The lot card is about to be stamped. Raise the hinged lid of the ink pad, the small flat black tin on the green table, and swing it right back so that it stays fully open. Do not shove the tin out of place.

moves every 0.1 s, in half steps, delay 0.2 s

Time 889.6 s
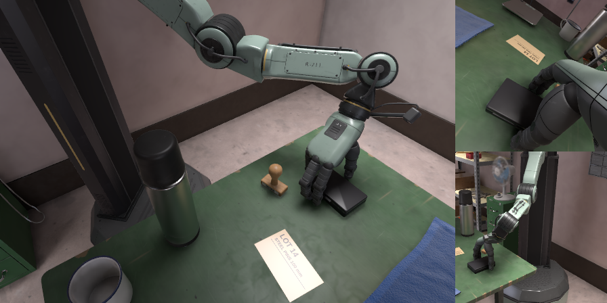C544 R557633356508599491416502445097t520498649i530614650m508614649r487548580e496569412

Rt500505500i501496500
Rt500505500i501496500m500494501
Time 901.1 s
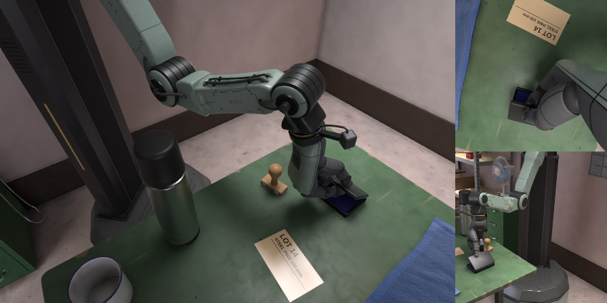C544 R558624347579560514443579477000t519545648i522564650m508552582r487549573e466588404

R517478513479500528500
R517480513479500528500m500501497r500501497
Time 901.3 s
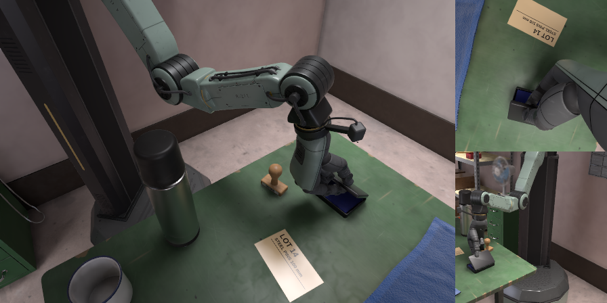C544 R559622347574567511438573473000t519545648i522564650m508552580r487549571e468587404

R516484512480500530500
R516488512480500530500
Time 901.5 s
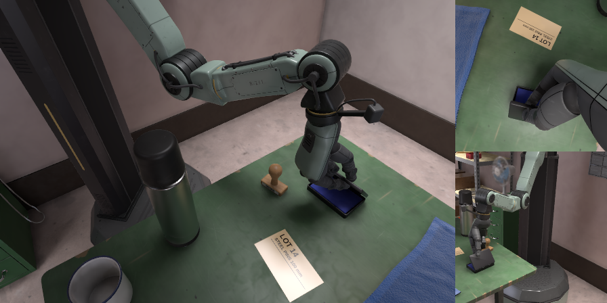C544 R560620349566575505430564468000t519545648i522564650m508552578r486550570e473585405

R519492512480500530500m500501499r500501499
R517494513482500524500t501507498i501493498
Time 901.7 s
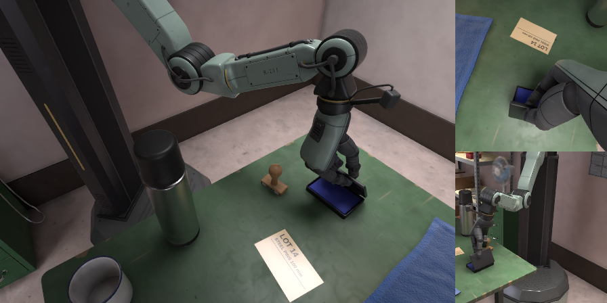C544 R562619349558582499424553463000t519545648i522563650m508553577r486551568e478582407

R509496508489500513500t500502500i500498500m500499500r500500501
Rt500499500i500501500m500499501r500499501
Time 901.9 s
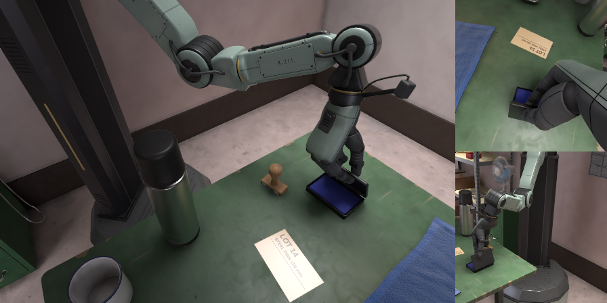C544 R563618351548587493419542459000t519545648i522563650m508554576r486551568e484579408

hold
Rt500500499i500501499
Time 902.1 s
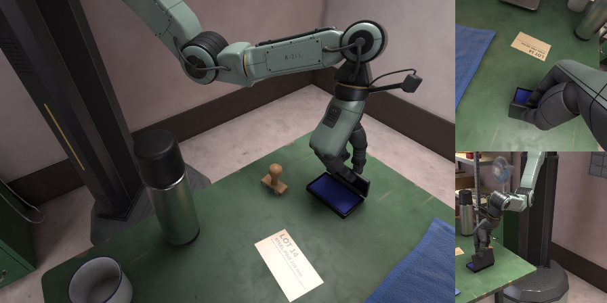C544 R564618351545589490417537458000t519544649i522564651m508553576r486551568e486577410

Rt500499500i500501500
Rt500496500i499504500
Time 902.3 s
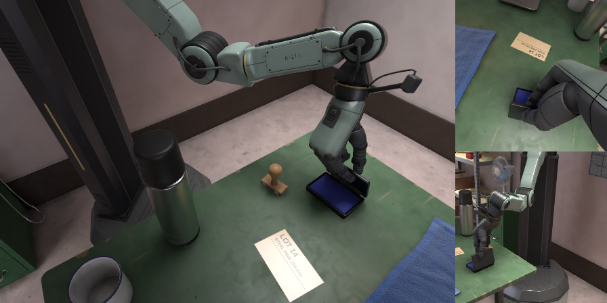C544 R564618351545589490417538458000t519543649i522565650m508553577r486550569e486577410

Rt500494500i499508500m500499503r500499504
Rt500496500m500497505r500499506
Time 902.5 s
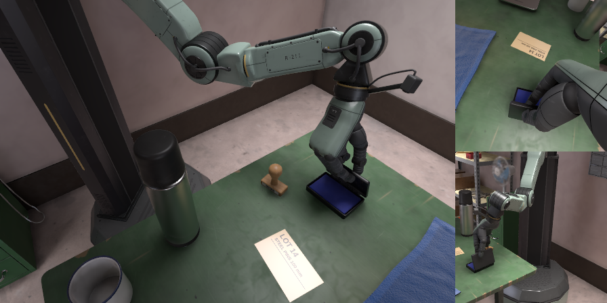C544 R564618351545589490417538458000t519543648i522566650m508553577r486550569e486577410

Rt500499500m500500508r500498507
R495500507497502499500t501501500m500500505r500499506
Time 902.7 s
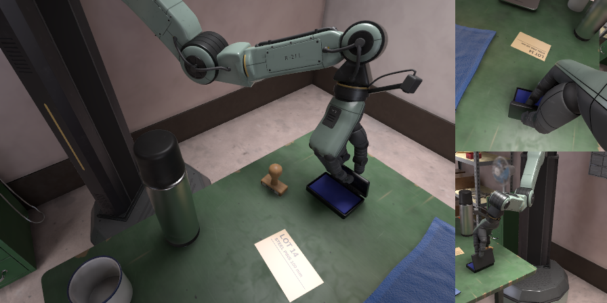C544 R564618351545589490417538458003t519539648i521570650m508552579r487550571e486577410

R483502526487506494500m500501503r500500505
R470504545478510485500m500500503r500500503
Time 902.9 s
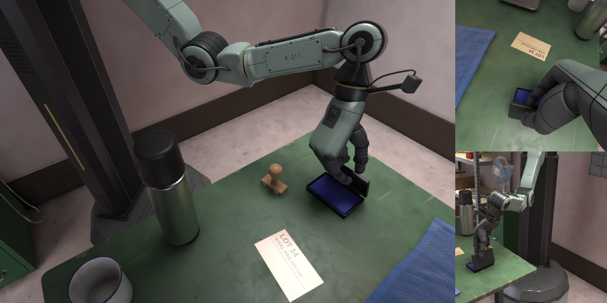C544 R563618351546588490417538458005t519538648i521573650m508551584r487548576e486577410

R464502555476512482500
R468502548479512484500m500500503
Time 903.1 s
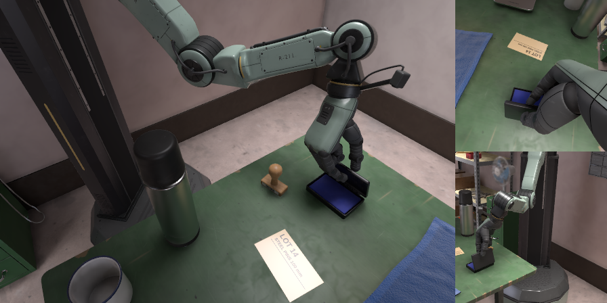C544 R561618354548586483417538458004t520539648i521573650m508552585r487549579e484580413

R483502526489506493500
Rm499501502
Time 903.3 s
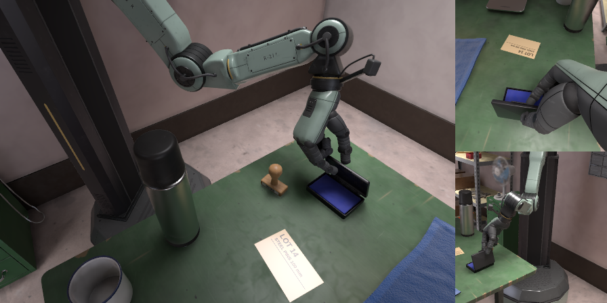C544 R557618360553580473418540459004t520539648i521573650m508552587r487548579e477587419

R502502499500500500500
Rt500502500i500498500
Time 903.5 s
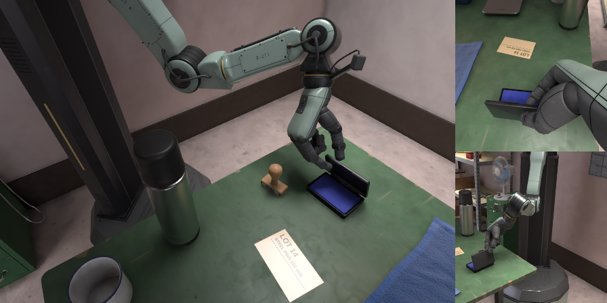C544 R556618362554578470419541459004t520539648i521573650m508552589r487548579e473590423

Rt500504500i501495500
R500498500t500504500
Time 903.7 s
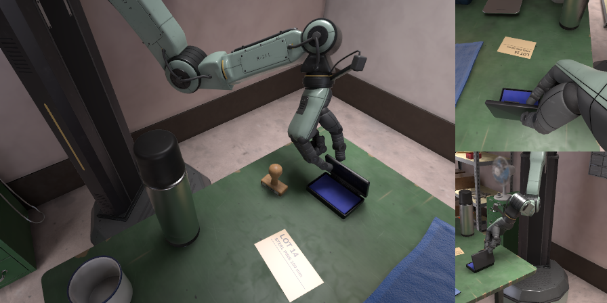C544 R556618362554578470419541459004t520539648i521573650m508552589r487548579e473590423

Rt500504500i501495500
Rt500504500i500495500
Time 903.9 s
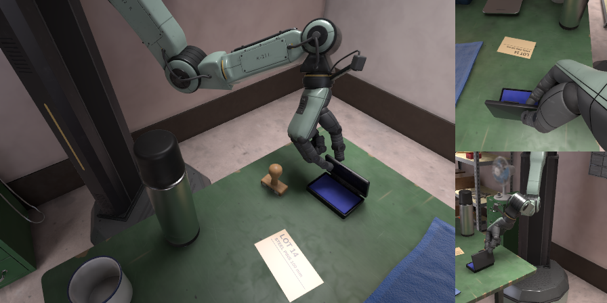C544 R556618362554578470419541459000t520542648i522570650m507552590r487548579e473591423

Rt500504500i500495500
Rt499504500i500495500
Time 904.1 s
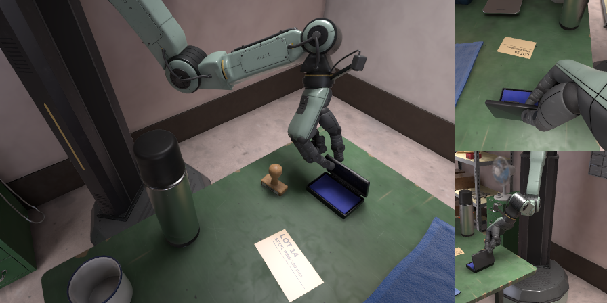C544 R556618362554578470419541459000t520544649i522568650m507552590r487548579e473590423

Rt500502499i501496499
Rt500506498i501493497m501500497r500500498
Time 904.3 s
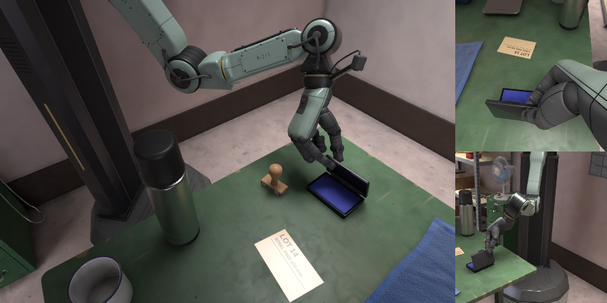C544 R556618362554578470419541459000t520545649i522566651m507552590r487548579e473590423

Rt501510496i502490496m501500496r500500496
R501500502498500504500m500500496
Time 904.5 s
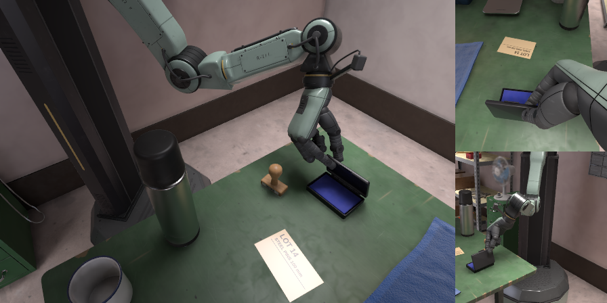C544 R556618362554578470419541459000t519545649i522565651m507552590r487548579e473590423

R508498507491500512500t501510497m500500496r500500496
R518494511484500521500i501490497m500500496r500500497
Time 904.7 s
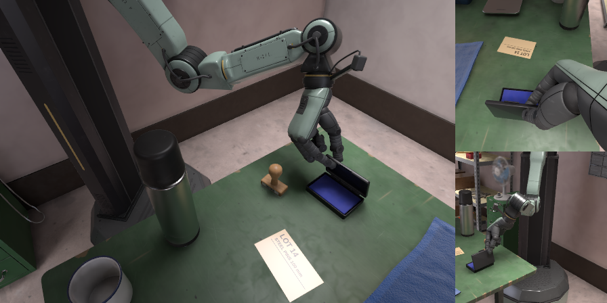C544 R556618362554578470418540459000t520546648i522564650m508553586r487548576e473590423

R522494515481500527500m500500496r500500497
R523496517478500531500m500500496r500501497
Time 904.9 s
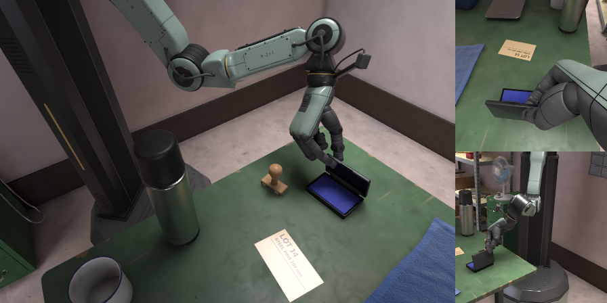C544 R557618362549580466416534457000t520546648i522564650m508553584r487548574e474590423

R521498516478500531500
R521500516480500530500m500500497r500501497
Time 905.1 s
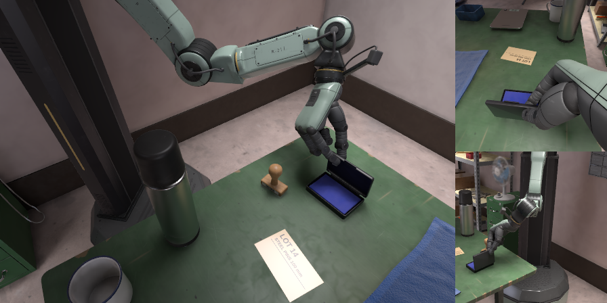C544 R559617364541582460413521455000t519546648i522564650m508553581r487548572e479587425

R521502516479500528500m500501497r500501497
R521504516480500525500
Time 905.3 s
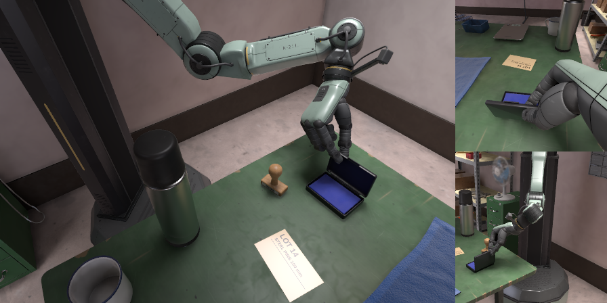C544 R561617365531583453412506454000t519546648i522564650m508553579r487549571e485583427

R523508517486500520500
R525512516491500512500m500501499r500502499
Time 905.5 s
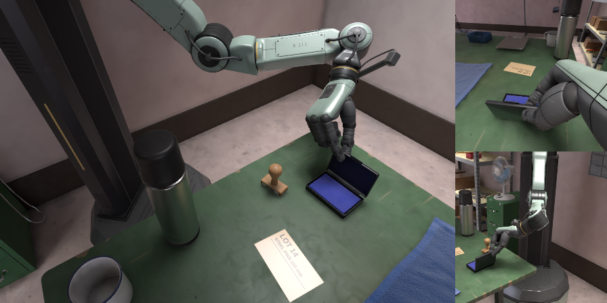C544 R563618367522581446412493454000t519546648i522564650m508553577r487550569e490579429

R526518517497500506500
R524526518
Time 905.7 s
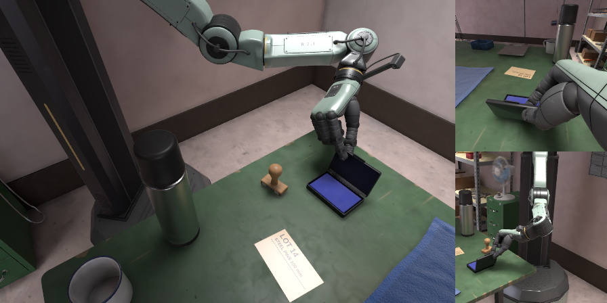C544 R565619368516580442412485454000t519546648i522564650m508554577r487550568e495574430

R523530517
R519528512t502508498i501494498
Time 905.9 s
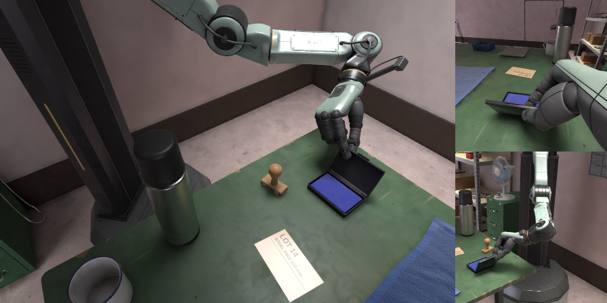C544 R568621370515579441413482455000t519545649i522564650m508555576r487552567e500570431

R508520507502500499500t502504499i500498499
R503510501t502503499i500501500
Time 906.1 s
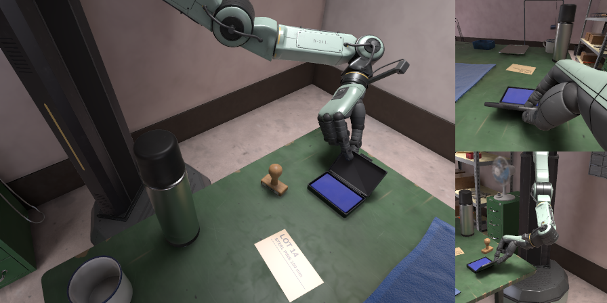C544 R571623372515579441413482455000t517543649i522564650m508555576r487552567e504564431

Rt503503499
Rt503503499i500502500
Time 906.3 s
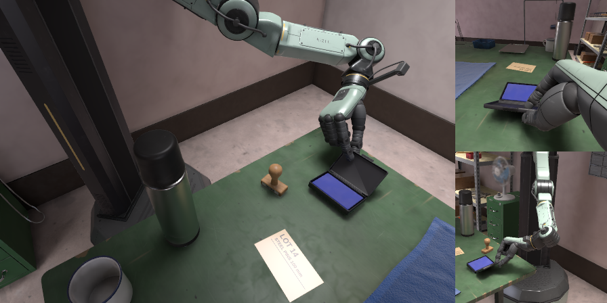C544 R571625373514579441413482455000t516540650i522563650m508555576r487552567e507560432

hold
R499502498t503501499i499505500
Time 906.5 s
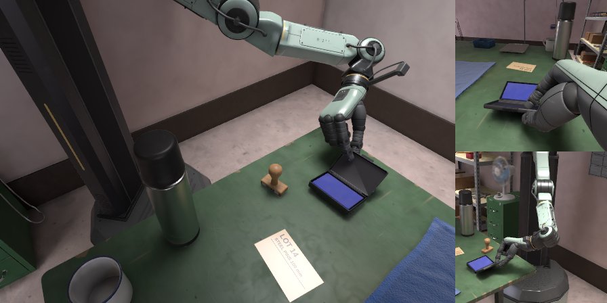C544 R571625373515579441413482455001t516539650i522564650m508555576r487552567e507560432

Rt503497499i498510500m500500502r500498504
Rt504493499i498514500m500498508r500499506
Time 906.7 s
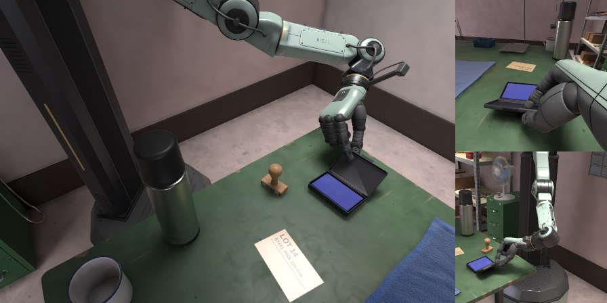C544 R571625373515579441413483455001t517540649i522565650m508555576r487552567e507560432

Ri498513499m500499505r500499506
Rt500497500i499504500m500499507r500499506
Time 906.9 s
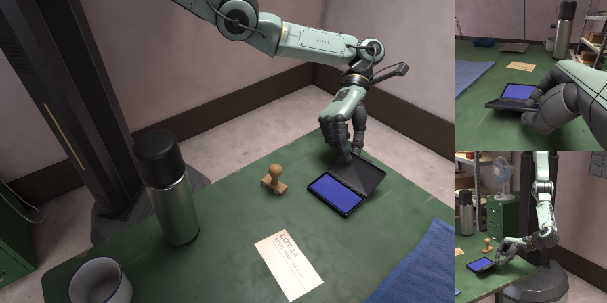C544 R571625373515580441413483455006t519538649i521572650m508554577r487551570e507561432

R500500500t499501500i500499500m500499506r500498505
Ri500497501m500500506r500498505
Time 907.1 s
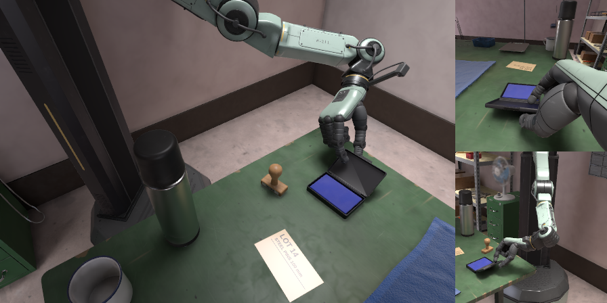C544 R571625372515580441413483455014t521534648i520580649m508553582r487550574e507561432

Rm500500503r500499503
Rm500500502
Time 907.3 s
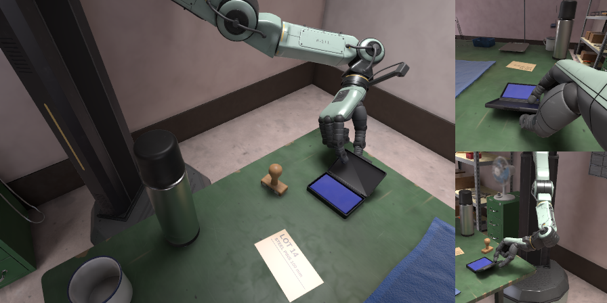C544 R571625372515580441413483455012t520534648i520579650m508552587r487549577e507561432

Ri500499500
R503500501501500497500t500498501i500502500
R517496502507500489500t500494500i500506499
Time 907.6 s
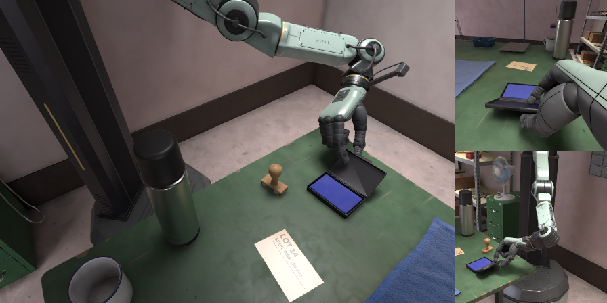C544 R571625372515580441413483455011t520535648i520578650m508552589r487548580e507561432

R531496503515498478500t500492500i499508499
R531504501516498472500i499506500
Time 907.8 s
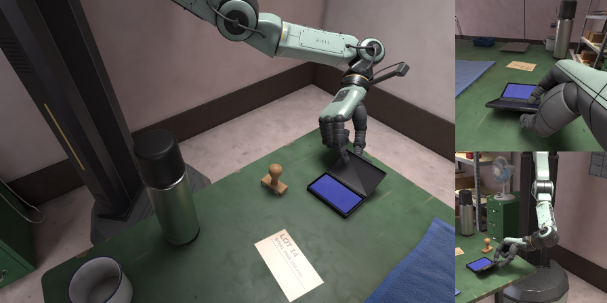C544 R572625373516580442412484455011t520534649i520578650m508552589r487548580e506561432

R525516500517500470500
R519520496517500470500
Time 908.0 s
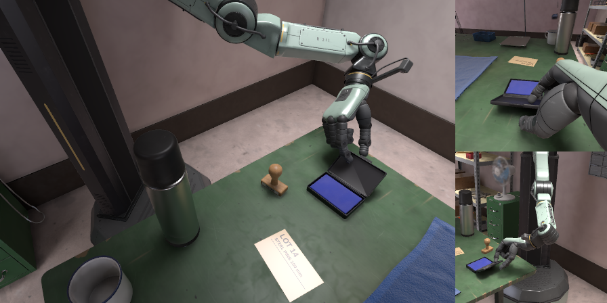C544 R575625373522581446412493454019t520530649i520583650m508552590r487548580e505563431

R512518493516498472500
R504514491516500472500
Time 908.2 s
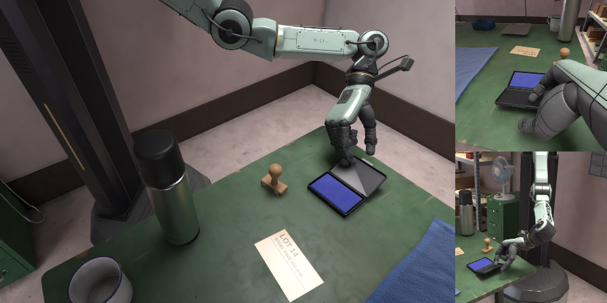C544 R578627373531582451412507454023t520527648i520586650m508552590r487548580e502566430

R498508492515500473500
R497502495509500483500
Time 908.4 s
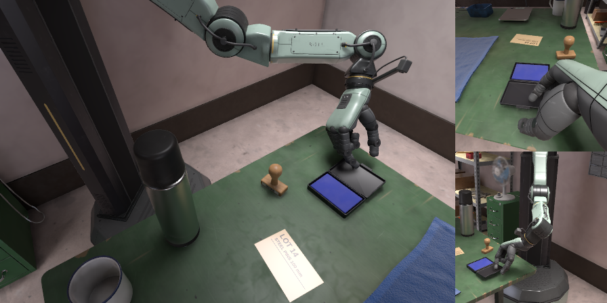C544 R580629373540581457413519454023t520527648i520586650m508552590r487548580e498571429

hold
hold
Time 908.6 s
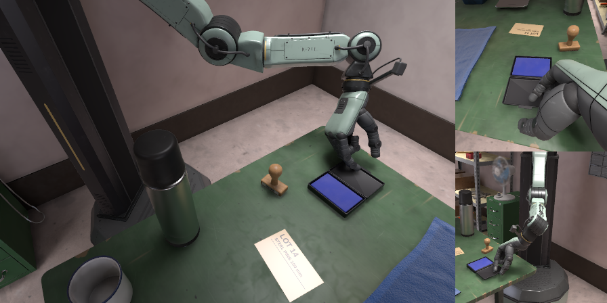C544 R581630372548579461415531456023t520527648i520586650m508552590r487548580e494575427

hold
R500496500497500499500
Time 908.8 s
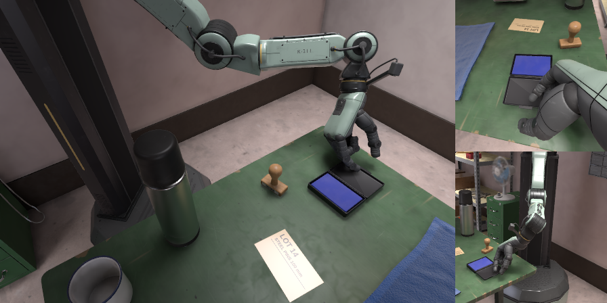C544 R580629372550578463416533457023t520527648i520586650m508552590r487548580e492577427

R498478501492500491500
R495458503489500481500
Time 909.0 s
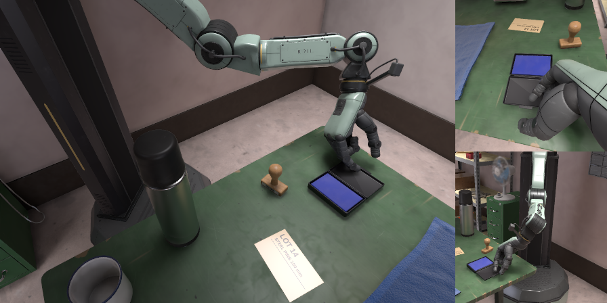C544 R581630372550578462416533457023t520527648i520586650m508552590r487548580e492576427

R484440509488500479500
R477430513489500481500
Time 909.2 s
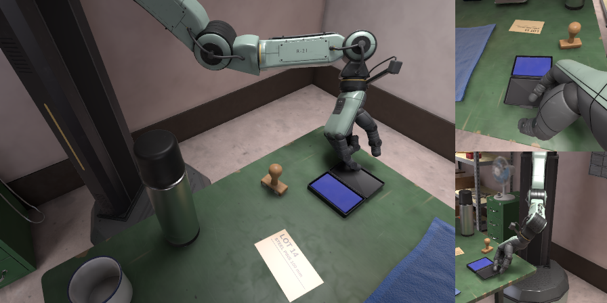C544 R581627372553575461417534456023t520527648i520586650m508552590r487548580e491578428

R469430518489500481500t500496500i500503500
R458434524487500482500t500493500i500507500
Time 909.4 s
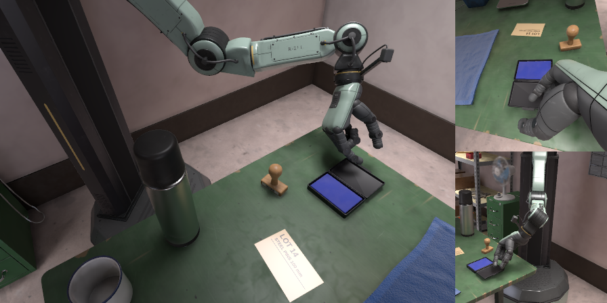C544 R579621373558569458420539454023t520527648i520586650m508552590r487548580e486583429

R453440527486500480500t500490500i500510500
R454454528487500477500t500489500i500511500
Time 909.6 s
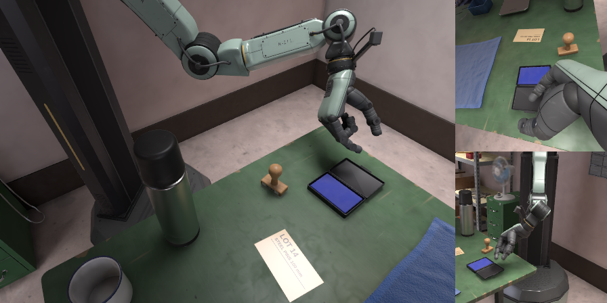C544 R576612375563563455423543452024t520526648i520586650m508552590r487548580e481586431

R463472521489502481500t500489500i500511500
R483488510492502491500t500490500i500509500
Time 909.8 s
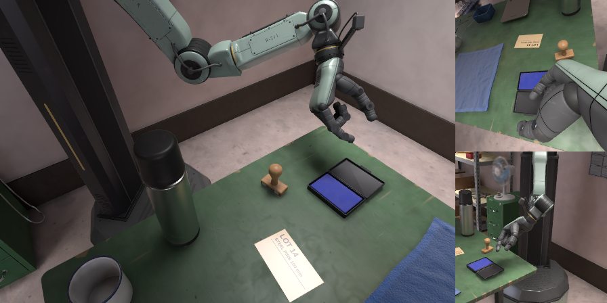C544 R571605377568556453427546450033t519520649i520592650m508552590r487548580e475591434

R497498502i500506500
hold
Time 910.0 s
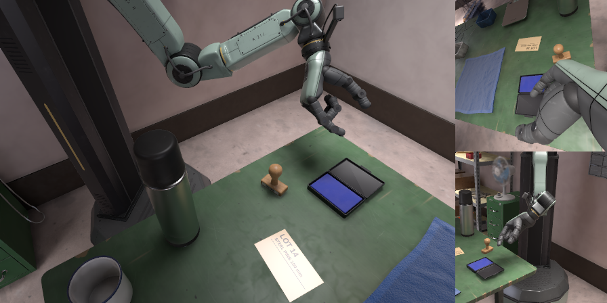C544 R567601380572549450430550448044t519513649i520600650m508552590r487548580e469594436

hold
hold
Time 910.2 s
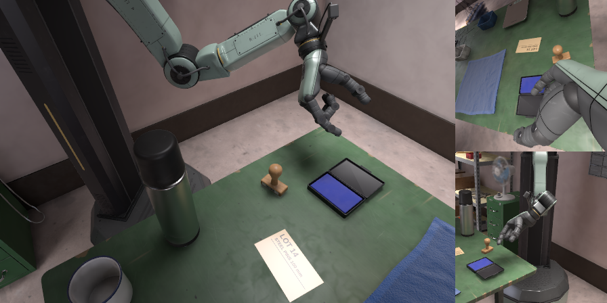C544 R567601380572547450431550448052t520507649i520605650m508552590r487548580e468595436

hold
hold
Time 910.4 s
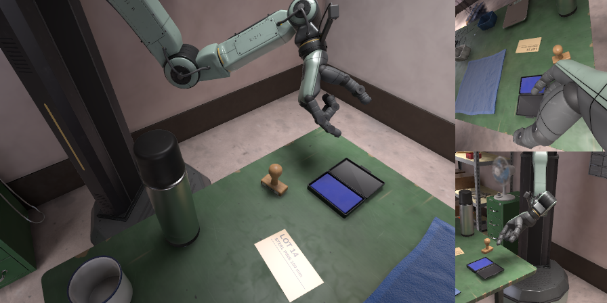C544 R567601380572547449431550448053t520507649i520606650m508552590r487548580e468595436

hold
hold
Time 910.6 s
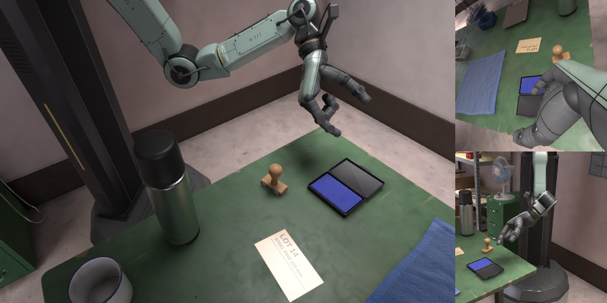C544 R567601380572547449431550448053t520507649i520606650m508552590r487548580e468595436

hold
hold
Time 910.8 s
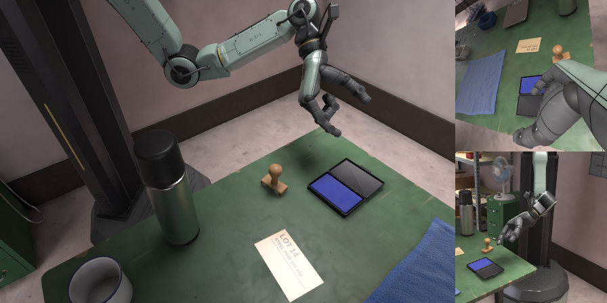C544 R567601380572547449431550448053t520507649i520606650m508552590r487548580e468595436

hold
hold
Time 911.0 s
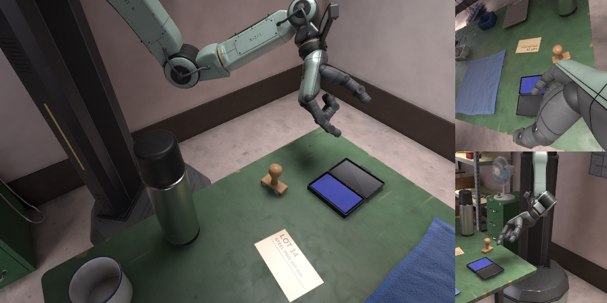C544 R567601380572547449431550448053t520507649i520606650m508552590r487548580e468595436

done
